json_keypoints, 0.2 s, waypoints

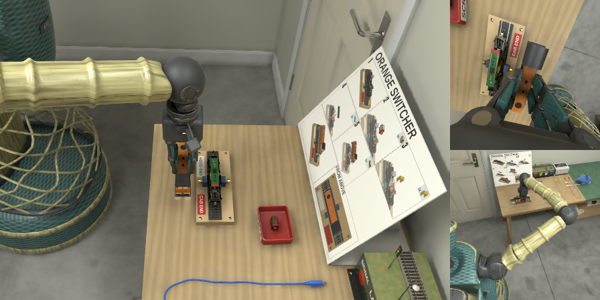R 710 -417 918, 0 1 -100, -98 -22 0, 22. Camera 871 -1079 1715, -7 67 -74, 98 18 7
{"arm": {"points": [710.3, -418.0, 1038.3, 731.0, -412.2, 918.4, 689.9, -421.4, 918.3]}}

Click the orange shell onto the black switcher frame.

{"arm": {"points": [747.1, -408.4, 1052.3, 757.3, -405.3, 932.3, 736.7, -409.9, 932.3]}}
